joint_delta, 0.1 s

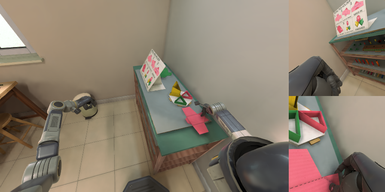R joints 90 55 -88 76 31 -51 41, 455 -574 29, 2 -2 -100, 73 -69 3, 9, tips 15 32 125, 15 68 126, 6 43 74, -10 40 66, -21 39 60. L joints 30 48 -28 47 69 -59 -57, 680 240 91, 21 -27 -94, -77 54 -33, 0, tips 21 -44 80, 17 -48 124, 6 -43 75, -10 -40 66, -22 -39 59. Torso joints 590. Base. Camera 113 -19 675, 70 -17 -70, -23 -97 0

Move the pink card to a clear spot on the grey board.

R541459483536405538539495t500505500i500499500m500500500r500500500l500500500 L500500500500499500501500t500500500i500500500m500500500r500500500l500500500 B500500500
